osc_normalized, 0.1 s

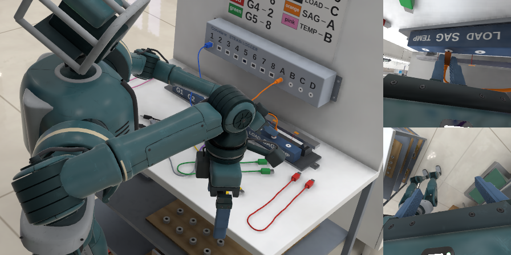R 310 -367 412, 0 0 -100, 0 -100 0, 110. L 593 376 73, 75 17 -64, -21 98 1, 13. Base. Camera 171 -1109 1090, 9 82 -56, 100 -5 8

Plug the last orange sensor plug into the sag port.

[0.000, 0.000, 0.000, 0.000, 0.000, 0.000, -1.00, 0.000, 0.000, -0.007, 0.000, 0.000, 0.000, 0.99, 0.000, 0.000, 0.000]
